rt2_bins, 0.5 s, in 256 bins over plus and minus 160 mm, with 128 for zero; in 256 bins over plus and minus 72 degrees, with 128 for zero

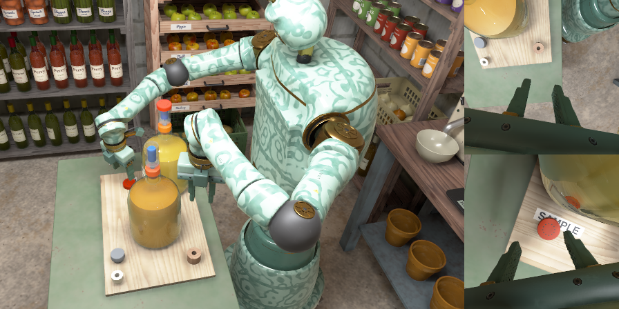R 551 -168 77, -11 -8 -99, -57 82 0, 66. L 376 203 308, -1 0 -100, -94 34 1, 34. Base. Camera 557 887 1068, -26 -71 -66, -96 27 8

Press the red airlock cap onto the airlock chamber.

0 123 132 118 128 128 122 101 128 128 128 128 128 128 175 128 128 128
